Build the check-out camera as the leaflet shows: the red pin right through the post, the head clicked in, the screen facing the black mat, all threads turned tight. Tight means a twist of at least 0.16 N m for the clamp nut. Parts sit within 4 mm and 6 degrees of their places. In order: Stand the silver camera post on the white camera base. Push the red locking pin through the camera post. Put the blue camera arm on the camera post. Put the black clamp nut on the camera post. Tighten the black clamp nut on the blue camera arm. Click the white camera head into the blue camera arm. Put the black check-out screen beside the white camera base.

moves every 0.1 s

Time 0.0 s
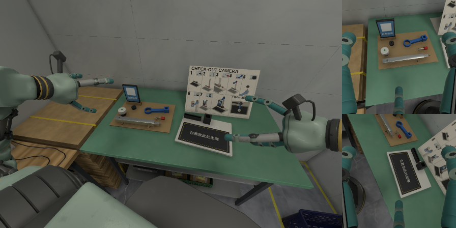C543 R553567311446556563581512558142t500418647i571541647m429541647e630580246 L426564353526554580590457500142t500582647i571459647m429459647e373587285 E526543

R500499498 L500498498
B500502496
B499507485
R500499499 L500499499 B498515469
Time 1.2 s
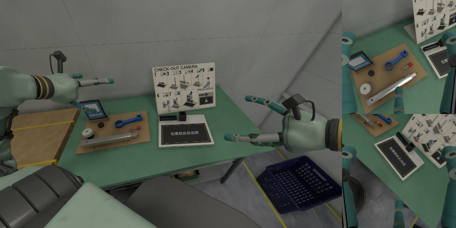C543 R556566311448557564582512557142t500418647i571541647m429541647e633579247 L429563355527554580590457498142t500582647i571459647m429459647e376586285 E526543

B499525449
B499518462
B499510478
hold
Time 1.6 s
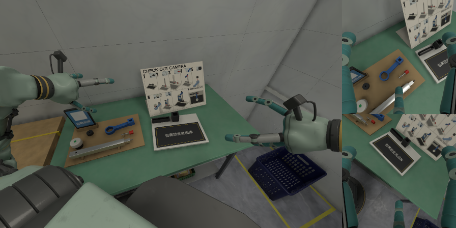C543 R553570312447557563581512558142t500418647i571541647m429541647e630583246 L426567355526554580590457500142t500582647i571459647m429459647e373590286 E526543

hold
hold
hold
hold
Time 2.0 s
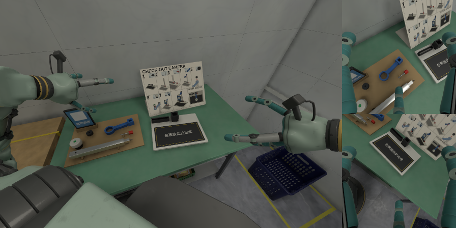C543 R554571310447556563581512557142t500418647i571541647m429541647e630584245 L427568354527554580590457499142t500582647i571459647m429459647e373591286 E526543

L499499499 E502500
E517498
R501499498 E539495
E558492
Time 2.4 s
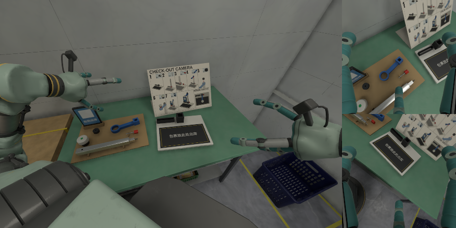C543 R557570309450557565583512554142t500418647i571541647m429541647e630583241 L432567358530554579590457495142t500582647i571459647m429459647e376591293 E531543

E558492
hold
hold
hold
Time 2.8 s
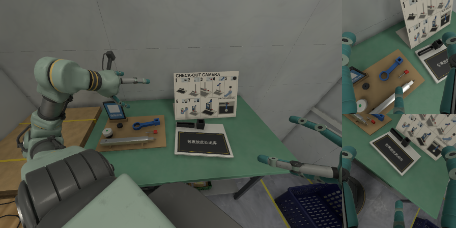C542 R573568293463557574592512537142t500418647i571541647m429541647e631581212 L459565365545554572587457478142t500582647i571459647m429459647e392588312 E541541

hold
hold
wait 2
R506498499502499502500 L498498499498498500500t500493500i494503500m506503500
R514497499504498505500 L496498499494494500500t500488500i489506500m511506500
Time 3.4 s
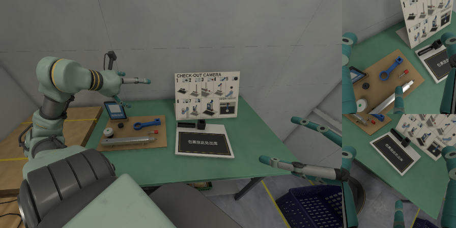C542 R574568293463556574592513536142t500418647i571541647m429541647e631581210 L460565366545554571587457478140t500578647i568461647m432461647e392588313 E541541

R527496501507495510500 L493497499488489500500t500489500i490506500m510506500
R540495501511493514500 L490496500483483500500t500491500i491506500m509506500
R554494503515491519500 L486495500478477501500t500494500i491506500m509506500
R564493504518490523500e483541475 L483495501475472501500t500495500i490506500m510506500
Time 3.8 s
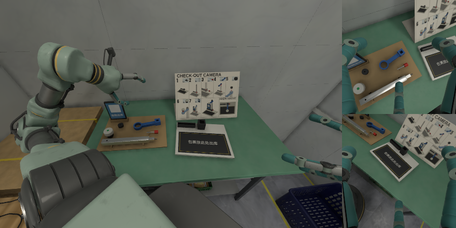C542 R586567294450541576586522545142t500418647i571541647m429541647e629589201 L456565366532567567589455503112t500566647i555469647m445469647e391578317 E541541

R571492505520489526500e481539490 L480494502474467502500t500495500i490505500m510505500
R571492505520489526500 L480495502475465503500t500493500i490505500m510505500e502438518
R560493504518491522500 L483498501480468503500t500492500i490506500m510505500
R546494503514493517500 L488502500484473503500t500492500i490506500m510506500
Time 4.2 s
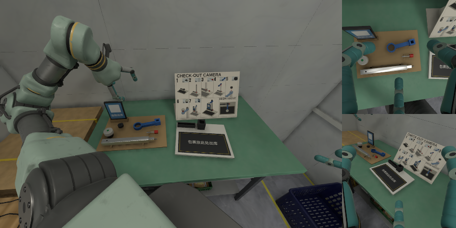C542 R606564296434510575573533560142t500418647i571541647m429541647e624600200 L449565367508584554582463544089t500558647i543475647m457475647e390560322 E541541

R534495501511495512500 L490505498487477502500t500492500i490506500m510506500
R527496501508496510500 L490511497488478500500t500492500i490506500m510506500
R523496501507496509500 L490522494486475498500t500491500i495503500m504503500
R518497501506497507500 L491536490485471495500t500490500i495503500m505503500
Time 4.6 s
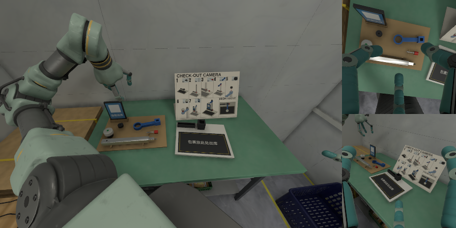C542 R615562296430495571566535567142t500418647i571541647m429541647e622601204 L446569365496591542567471568068t500547647i534481647m466480647e392555324 E541541

R511497500 L492550487484469492500t500488500
R505498499 L493560484484469490500t500498499i495503499m505503499e491522487
L494566482485469489500t500489497i484509495m517509495
L495569480485469490500t500497499i497502499m503502499
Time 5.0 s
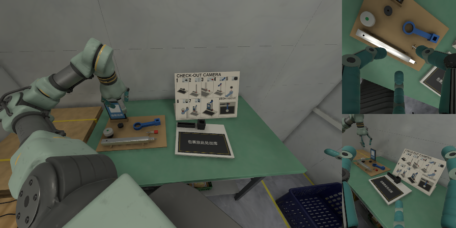C542 R617562296430491570564535568142t500418647i571541647m429541647e622601205 L444588360494597524537480591046t500537645i524486645m476486645e390561321 E541541

L496569480485469491500t500487498i489506496m511507496e491530482
L496568481485470492500t500500501i508495502m492495502e494529483
L496566484487472493500t500502501e495528483
L497560486489477495500e497529485
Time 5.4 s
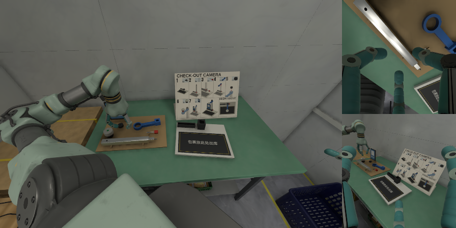C542 R617562296430491570564535568142t500418647i571541647m429541647e622601205 L443608355497600508508492599048t500534646i527484646m473484646e387570315 E541541

L498552489492483496500t500502501
L499540492494489498500
L499528495
L499517497
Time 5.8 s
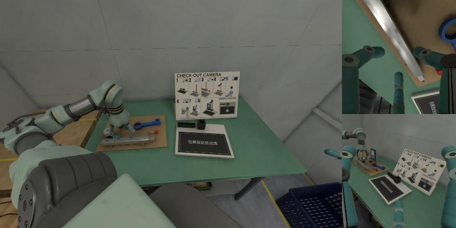C542 R617562296430491571564535568142t500418647i571541647m429541647e622601205 L443624352500600500492500600055t500536647i531482646m470482646e387577312 E541541

hold
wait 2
L500499499
hold
hold
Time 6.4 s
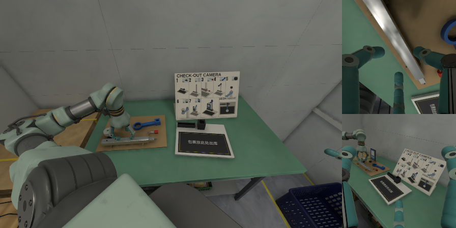C542 R617562296430491570564535568142t500418647i571541647m429541647e622601205 L442625352500600500492500600055t500536647i531482646m470482646e387579311 E541541

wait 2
R500498498 L500497498
hold
R500498497
L499497498
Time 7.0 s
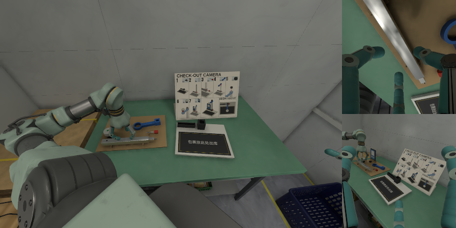C542 R617562296430491570564535568142t500418647i571541647m429541647e622601205 L442625352500600500492500600055t500536647i531482646m470482646e387579311 E541541

hold
hold
hold
L500503499
L501508499
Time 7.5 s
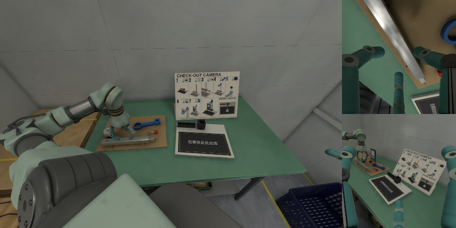C542 R617562296430491570564535568142t500418647i571541647m429541647e622601205 L442625352500600500492500600055t500536647i531482646m470482646e387579311 E541541

L501515500501500499500
L500520500
L500524500
L500525499
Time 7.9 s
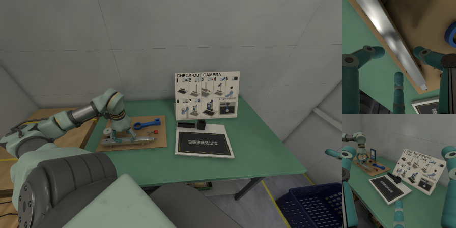C542 R617562296430491571564535568142t500418647i571541647m429541647e622601205 L442632352500600500492500600055t500536647i531482646m470482646e387581309 E541541

L500523499
L500520500e502504500
L500513501e501499502
L500508500e500495503
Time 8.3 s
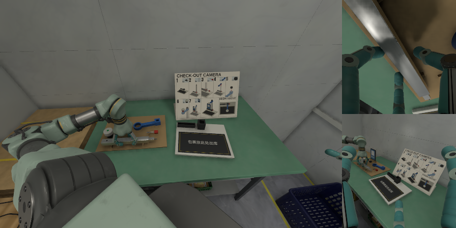C542 R617562296430491571564535568142t500418647i571541647m429541647e622601205 L443638353500600500492500600055t500536647i531482646m470482646e387584309 E541541

L500503500
hold
hold
hold
Lt500490500i497502500m503502500
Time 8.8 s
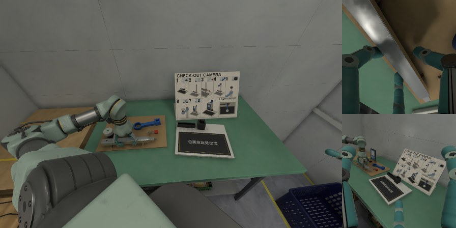C542 R617562296430491570564535568142t500418647i571541647m429541647e622601205 L443639353500600501492499600055t500536647i531482646m470482646e387583309 E541541

Lt500485500
hold
hold
Lt500496499
Lt500494499i499501501
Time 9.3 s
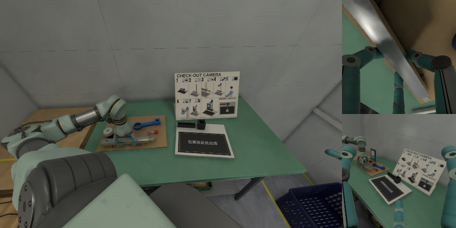C542 R617562296430491570564535568142t500418647i571541647m429541647e622601205 L443639353500600501492499600043t500523647i528483646m472483646e387583309 E541541

Lt500493498i498502501m501502501
Lt500492498i497503501m501503501
Lt500492497i497504500m501504501
Lt500492496i497505498m501505499
Lt500492495i498506497m501506498
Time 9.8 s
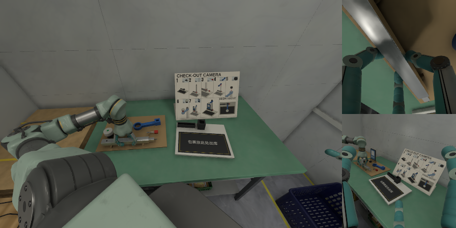C542 R617562296430491570564535568142t500418647i571541647m429541647e622601205 L443639353500600501492499600041t500521647i527483648m472483648e387583309 E541541

hold
hold
hold
L499488499
L499477499
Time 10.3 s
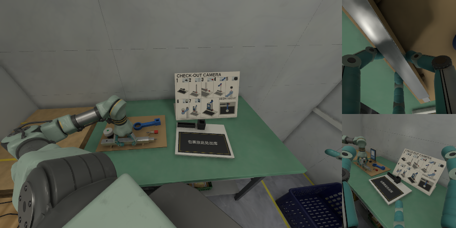C542 R617562296430491570564535568142t500418647i571541647m429541647e622601205 L443639353501600501492500600041t500521646i527484646m472484647e387583309 E541541

L500468499
L500466499
L500474498
hold
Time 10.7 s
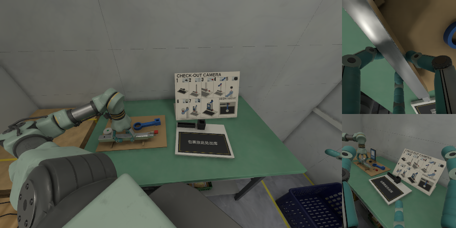C542 R617562296430491570564535568142t500418647i571541647m429541647e622601205 L442630353501600501492499600041t500521646i527484646m472484647e387579310 E541541

hold
hold
hold
L504493501499500498500
L509488504499500496500
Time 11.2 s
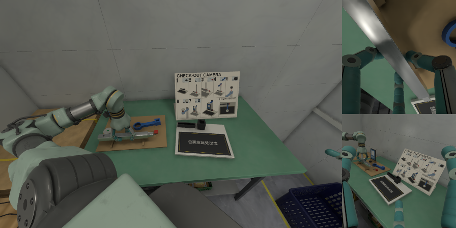C542 R617562296430491570564535568142t500418647i571541647m429541647e622601205 L443629353501600500492500600041t500521646i527484646m472484647e387578310 E541541

L518479508499500492500
L525472512500501488500
L534463517499502483500
L540457521499502480500
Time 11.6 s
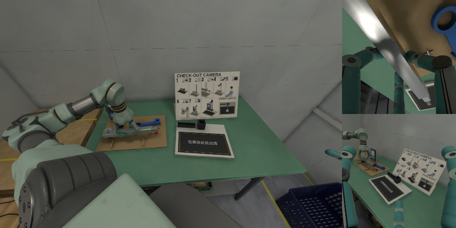C542 R617562296430491571564535568142t500418647i571541647m429541647e622601205 L450622356512599499493502600041t500521646i527484646m472484647e389578314 E541541

L544452523499502478500
L546450523499502477500
L547450523499502477500
L547450523499502476500
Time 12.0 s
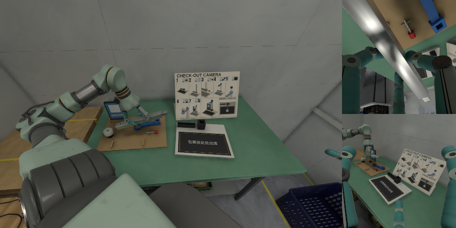C542 R617562296430491571564535568142t500418647i571541647m429541647e622601205 L465607364535594497496504600041t500521646i527484646m472484647e394574322 E541541

L547450523500502476500
L546451523500502476500
L544456521500501478500e513476519
L541462519500501479500e513480517
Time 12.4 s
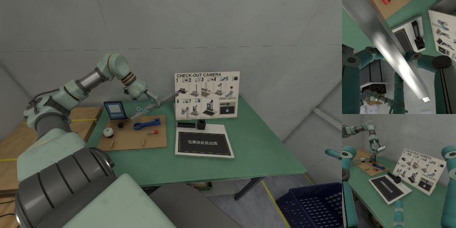C542 R617562296430491571564535568142t500418647i571541647m429541647e622601205 L480592372557582495500506600041t500521646i528484646m472484647e398567329 E541541

L541469516500501479500e513488515
L546476514500501477500e520511516
L554484512500501474500e528534517
L562494510501501472500e538555517
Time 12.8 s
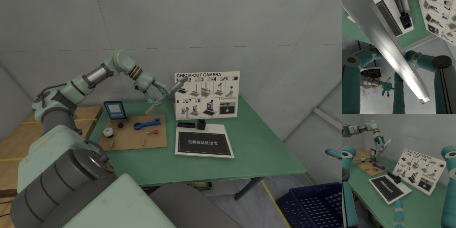C542 R617562296430491571564535568142t500418647i571541647m429541647e622601205 L494584377574567494503506600041t500521646i528484646m472484647e403567334 E541541

L568502508501502470500
L570507507501501470500
L571509505501501469500
L571510504501500469500
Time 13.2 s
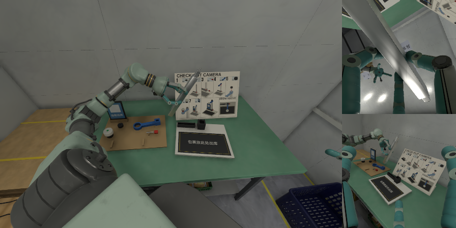C542 R617562296430491571564535568142t500418647i571541647m429541647e622601205 L517585380591540493506504600041t500521646i528484646m472484647e417588337 E541541

L570512504501500470500
L564514504501500472500
L555516503501500476500
L542517502500500482500
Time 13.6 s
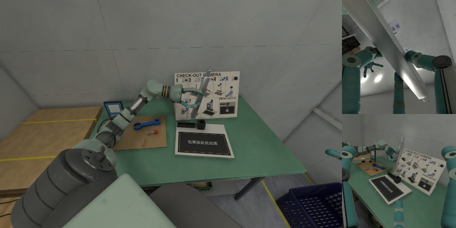C542 R614562299430491570564535568142t500418647i571541647m429541647e619601208 L534588385599510492508501600041t500521646i528484646m472484647e433607339 E541541

L528516500500500488500
L515513499
L506510499
R499498499
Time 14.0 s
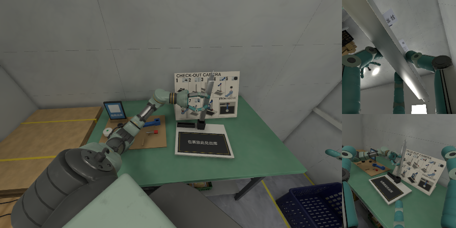C542 R613562299430491570564535568142t500418647i571541647m429541647e618601208 L541593386600500492508500600041t500521646i528484646m472484647e441613336 E541541

hold
hold
hold
L500499498
L500499497
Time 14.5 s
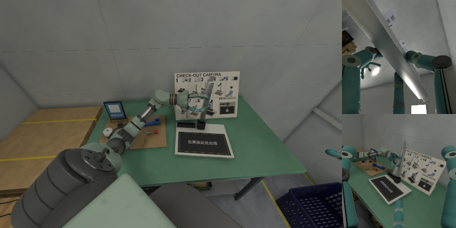C542 R614562299430491570564535568142t500418647i571541647m429541647e619601208 L541594386600500492508500600041t500521646i528484646m472484647e442613336 E541541

L500502497
L500504497500500499500
L500507497
L500509498
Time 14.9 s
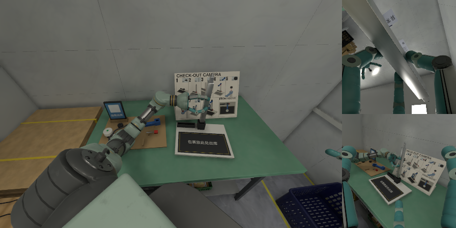C542 R614562299430491570564535568142t500418647i571541647m429541647e619601208 L541596385600499492508500600041t500521646i528484646m472484647e442614335 E541541

L500508498
L500507499
hold
hold
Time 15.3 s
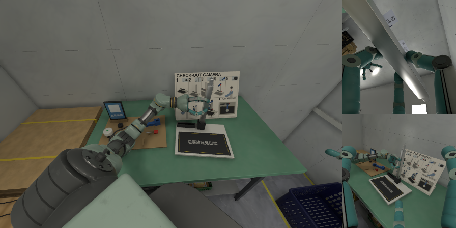C542 R614562299430491570564535568142t500418647i571541647m429541647e619601208 L542599385600499492508500600041t500521646i528484646m472484647e442615334 E541541

hold
hold
L499502498
L499507498
L499515498501501499500
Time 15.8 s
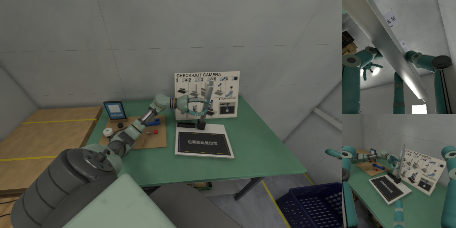C542 R614562299430491570564535568142t500418647i571541647m429541647e619601208 L542600385600499492508500600041t500521646i528484646m472484647e442616334 E541541

L499519499
L499521499
L499519499
L499515498
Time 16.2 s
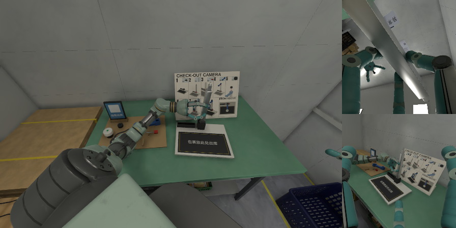C542 R614562299430491570564535568142t500418647i571541647m429541647e619601208 L541607385600498491509499600041t500521646i528484646m472484647e443617332 E541541

L499510498
L499506499
Le507501500
L500500499500501500500
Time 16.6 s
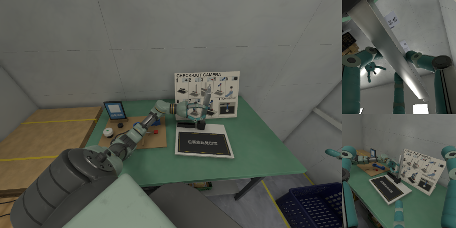C541 R614561299430491570564535568142t500418647i571541647m429541647e619601208 L541609385600498491509499600041t500521646i527484646m472484647e444618332 E541541

R499499499
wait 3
Lt500500501i500500501m501500500
Lt500501500i501500500m501500500
Lt500501500i501499500m499499500
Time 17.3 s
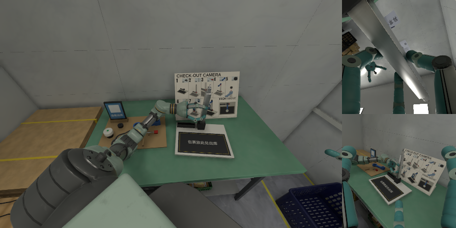C541 R614562299430491570564535568142t500418647i571541647m429541647e619601208 L541610385600498490510499600042t500522647i527483647m472483647e445619332 E541541

Lt500502499i503499500m497499500
Lt500503500i504498500m496498500
Lt500513500i508497500m493497500
Lt500513501
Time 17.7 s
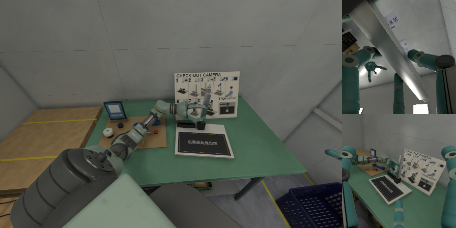C541 R614562299430491570564535568142t500418647i571541647m429541647e618601208 L541610385600498490510500600051t500527646i531481646m468481647e445619332 E541541

Li503499500m498499500
Lt500504500i499501500m501501500
hold
L499499498t500501500
hold
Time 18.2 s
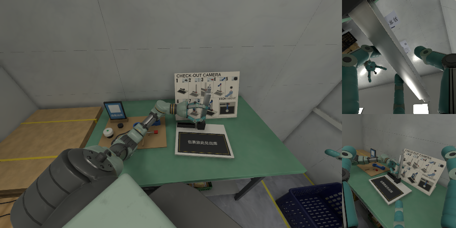C541 R614562299430491570564535568142t500418647i571541647m429541647e618601208 L541610385600498490510500600060t500537647i533481646m466481647e445619332 E541541

L496499497
L491498496
L483498496501499501500
L476499497504499504500
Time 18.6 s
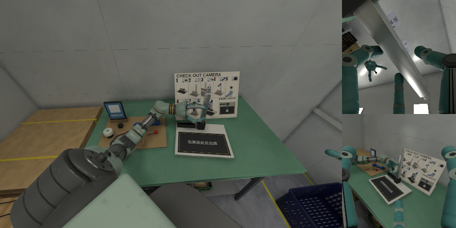C541 R614562299430491570564535568142t500418647i571541647m429541647e618601208 L539610384600498491509499600060t500538647i533481646m467481647e443619331 E541541

L470500499508499509500
L467500500512498515500
L468501502517497521500
L470501502522497527500
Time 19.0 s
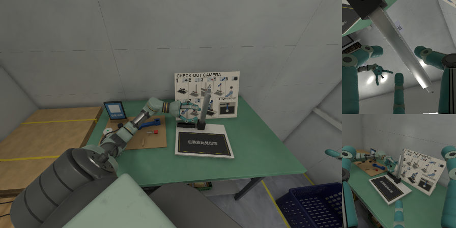C541 R614562299430491570564535568142t500418647i571541647m429541647e619601208 L530611385599512493508490599060t500538647i533481646m467481647e432615331 E541541

L473501503525498531500e462459517
L475501503527499534500e466454520
L476502503527500535500e473451521
L477502503527501536500e480450522
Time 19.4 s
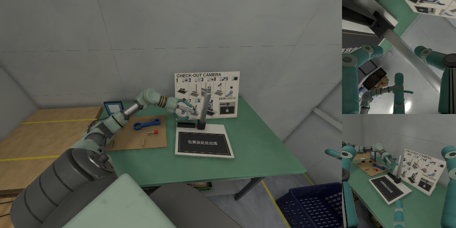C542 R617562296430491570564535568142t500418647i571541647m429541647e622601205 L526613382591542502513469594060t500538647i533481646m467481647e423601333 E541541

L477502502526502537500e488452521
L477502502525502537500
L476503502524503537500
L476503503523504538500
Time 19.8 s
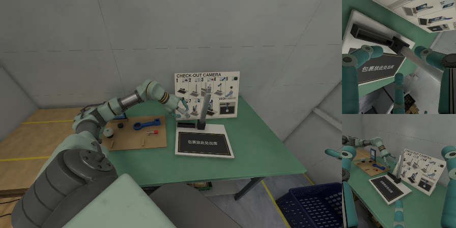C542 R617562296430491570564535568142t500418647i571541647m429541647e622601205 L518615384564574518533452581060t500538647i533481646m467481647e420587339 E541541

L476503503521506538500
L476503502520507538500
L474504500516510536500
L471506495511515534500
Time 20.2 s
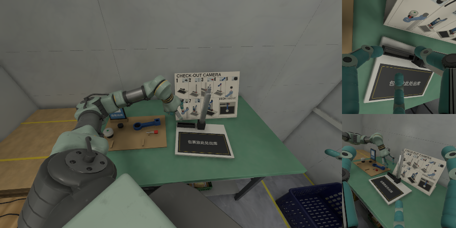C542 R617562296430491571564535568142t500418647i571541647m429541647e622601205 L509617385532589533558454567060t500538647i533481646m467481647e424578345 E541541

L466507490503521531500
L461510485495526527500
L457511481488530524500
L455512478483533520500
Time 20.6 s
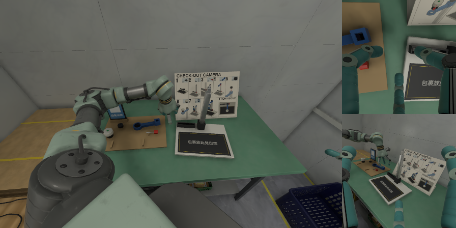C541 R614562299430491570564535568142t500418647i571541647m429541647e618601208 L494621385511596527584477548060t500538647i533481646m467481647e420572350 E541541

L456514478482533517500
L460517479482531514500
L467520483485525510500
L476521487488519507500
